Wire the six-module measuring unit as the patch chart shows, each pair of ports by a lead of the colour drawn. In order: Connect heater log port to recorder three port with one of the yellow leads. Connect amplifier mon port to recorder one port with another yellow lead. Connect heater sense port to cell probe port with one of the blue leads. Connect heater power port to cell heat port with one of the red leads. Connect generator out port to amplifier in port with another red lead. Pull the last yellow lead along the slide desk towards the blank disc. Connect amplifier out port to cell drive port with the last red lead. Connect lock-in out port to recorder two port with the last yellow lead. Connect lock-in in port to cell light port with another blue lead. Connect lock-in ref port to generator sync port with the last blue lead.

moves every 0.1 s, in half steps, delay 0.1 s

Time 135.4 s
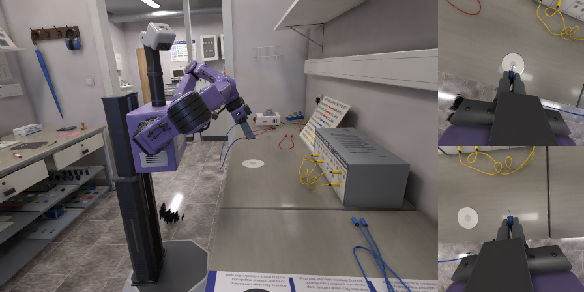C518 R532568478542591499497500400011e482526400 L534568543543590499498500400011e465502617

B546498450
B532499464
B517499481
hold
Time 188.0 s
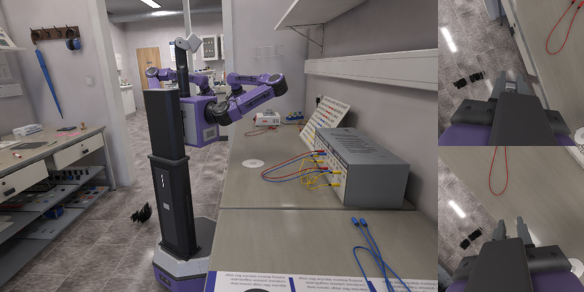C518 R537567638527590534578500438026e571525551 L486567678527591533579500438023e393506677

L510506507499502502500 B544499453
R510506507 L512506508 B555498443
B562497435
B566496432
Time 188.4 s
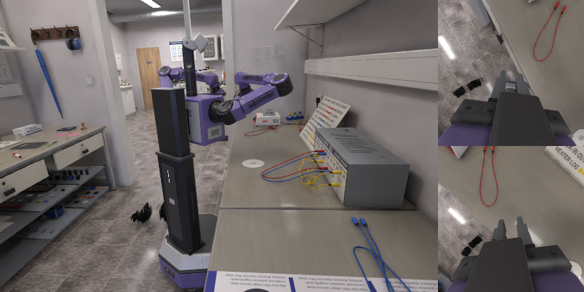C518 R554568639530590530571500430026e578525549 L508568685530591530571500429023e413506693

B567496431
R501500498 L501500498 B565496434
B559497440
B550498449
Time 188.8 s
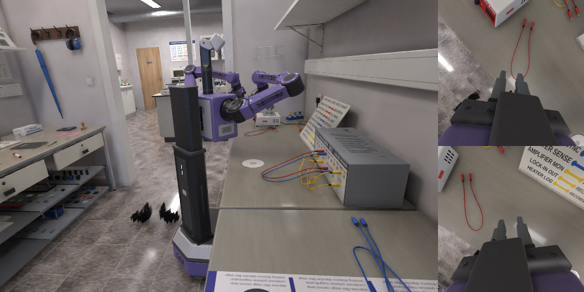C518 R584568637535590524557500418026e589525543 L547568691535591523556500417023e454506716

B539498460
B526499473
R494498499 L494496499 B513500487
R495498502 L493496501
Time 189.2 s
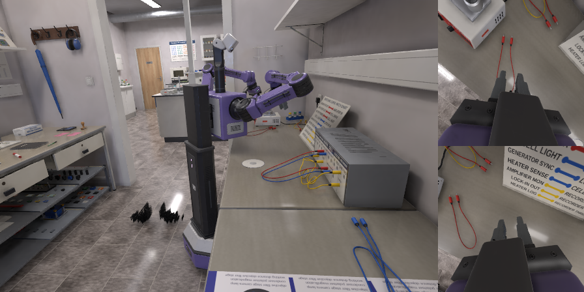C518 R603568632538591519546500411026e596525539 L574568690537591519545500411023e485506727

hold
hold
hold
hold
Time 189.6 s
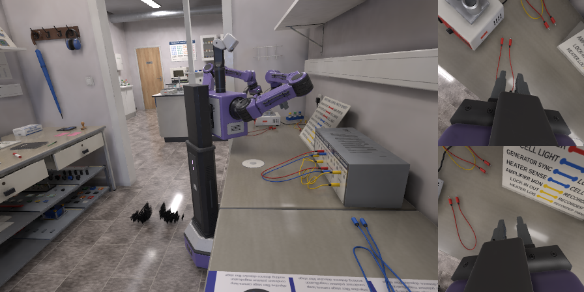C518 R602568632538590519546500411026e596525539 L572567690538591519545500411023e484506727

hold
L498500499
hold
hold
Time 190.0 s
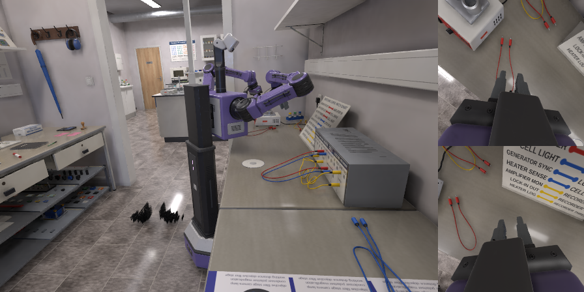C518 R602568632538590519546500411026e596525539 L573568690538591519545500411023e484506727

hold
R506506510 L505508507
R514512520 L514520516
R527524540500498500500 L527538531
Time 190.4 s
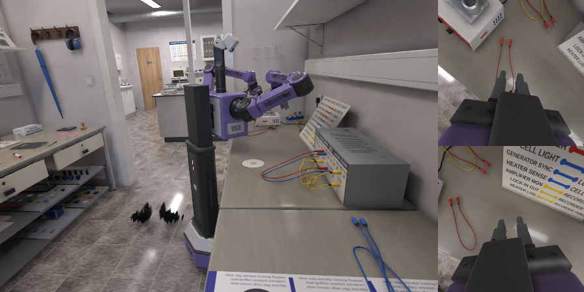C518 R602568633538590520546500411026e596525539 L573568690537591519545500411023e484506727

R540532560500496500500 L541556544
R554544580e530522570 L553574559e540536524
R565554594500494500500e532530585 L563588571500498500500e548544526
R572560604e532538594 L569596578e552550526
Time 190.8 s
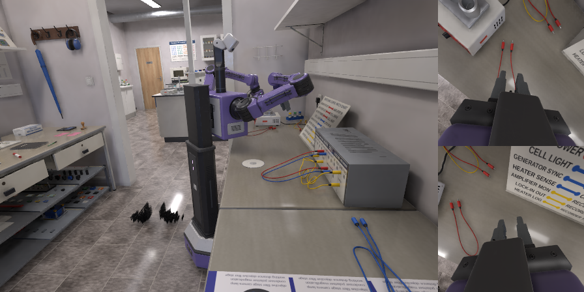C518 R609574643538591520547500412026e601527551 L580578698537591519545500411023e490511731

R574562608500494500500e526540597 L570600579501498498500e554552522
R575562610502494501500e521544599 L565598572e551550518
R572560607503494499500e514546598 L554592562e547548514
R566554597503494499500e507544590 L542578547e538540510
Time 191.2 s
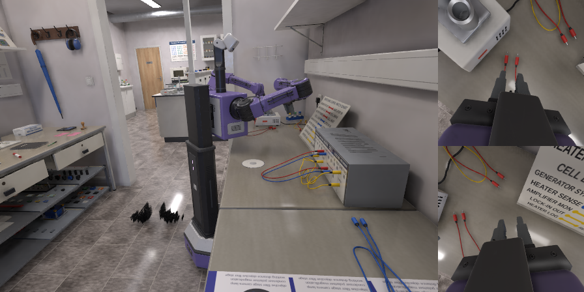C518 R622584661536591520550500413026e605534568 L591594711537591519546500411023e499520734

R555546583e502540579 L529562532e529532505
R543534563501496498500 L516542517
R530524544 L507526508
L502512501
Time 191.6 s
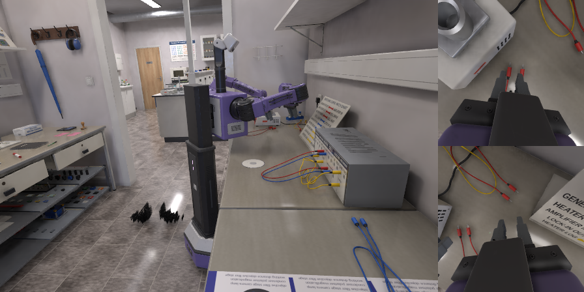C518 R630591673536591521552500414026e605539578 L596604716537591519546500411023e503524735

R506504510
hold
hold
L500500500
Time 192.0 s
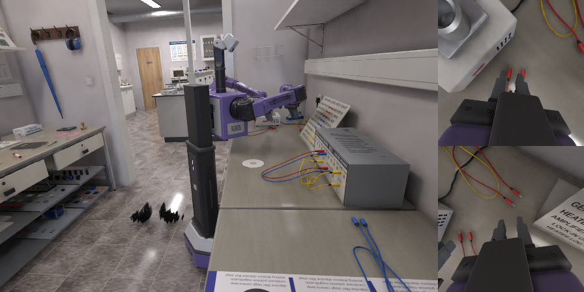C518 R632593676536591522552500415026e604540581 L596606716538591520546500411023e503524735

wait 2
L500506500500498500500
L502516501
L501530503500496500500
L503542504
